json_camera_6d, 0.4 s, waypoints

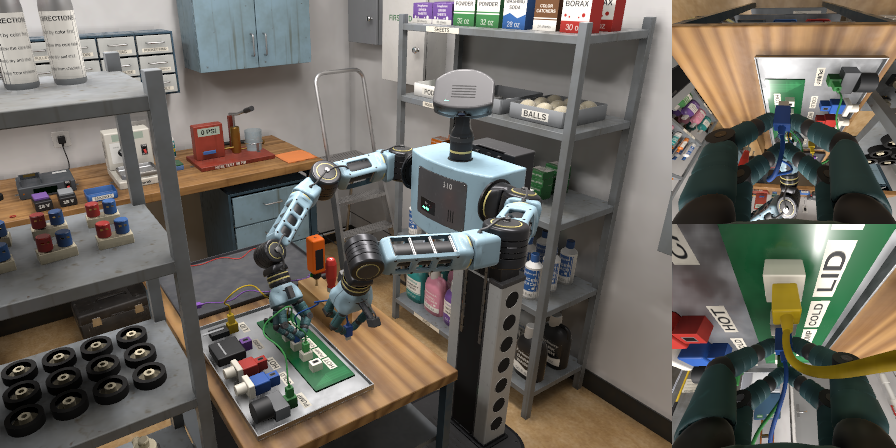R -96 283 1390, 35 93 -12, 84 -25 48, 9, tips 18 -13 129, 19 13 130, -19 5 129, -19 -3 129. L 16 209 1163, -16 67 73, -86 26 -43, 10, tips 18 11 130, 19 -15 131, -19 -5 130, -19 4 130. Base. Camera 884, -2 -91 -40
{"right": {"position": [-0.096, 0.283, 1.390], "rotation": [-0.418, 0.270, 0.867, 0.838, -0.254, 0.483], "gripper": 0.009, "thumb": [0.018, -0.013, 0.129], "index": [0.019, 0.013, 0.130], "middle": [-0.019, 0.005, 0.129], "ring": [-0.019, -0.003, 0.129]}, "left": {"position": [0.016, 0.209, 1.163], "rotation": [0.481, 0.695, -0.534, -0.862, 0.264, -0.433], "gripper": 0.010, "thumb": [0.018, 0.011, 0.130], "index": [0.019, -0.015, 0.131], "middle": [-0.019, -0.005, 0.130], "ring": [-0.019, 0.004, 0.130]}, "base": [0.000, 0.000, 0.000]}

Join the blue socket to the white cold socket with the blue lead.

{"right": {"position": [-0.098, 0.279, 1.388], "rotation": [-0.418, 0.274, 0.866, 0.837, -0.254, 0.485], "gripper": 0.000, "thumb": [0.018, 0.020, 0.105], "index": [0.019, -0.034, 0.085], "middle": [-0.019, -0.038, 0.083], "ring": [-0.019, 0.039, 0.083]}, "left": {"position": [0.015, 0.210, 1.162], "rotation": [0.482, 0.695, -0.534, -0.862, 0.265, -0.433], "gripper": 0.000, "thumb": [0.018, -0.020, 0.109], "index": [0.019, 0.031, 0.093], "middle": [-0.019, 0.037, 0.091], "ring": [-0.019, -0.036, 0.090]}, "base": [0.000, 0.000, 0.000]}
